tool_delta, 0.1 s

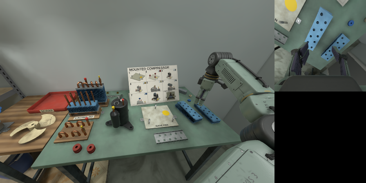R 398 353 459, -1 100 0, 69 1 72, 72. Base. Head 17 33. Camera 492, 0 54 84, 100 0 0

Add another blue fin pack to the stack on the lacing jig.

R476534515499499519500 B500500500 E499500
